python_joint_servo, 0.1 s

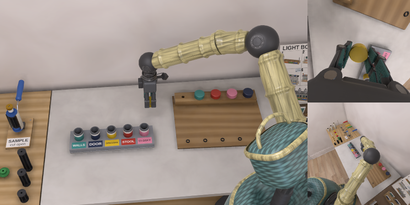R joints 130 14 33 88 -41 -59 -20, 827 -91 144, 0 0 -100, -85 53 0, 47. Torso joints 550. Base. Camera -208 633 1551, 54 -39 -75, -59 -81 0
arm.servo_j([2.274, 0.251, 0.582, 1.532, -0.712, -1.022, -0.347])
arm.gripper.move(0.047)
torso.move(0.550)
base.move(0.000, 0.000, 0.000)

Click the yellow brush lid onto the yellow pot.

arm.servo_j([2.257, 0.176, 0.609, 1.492, -0.677, -1.022, -0.312])
arm.gripper.move(0.040)
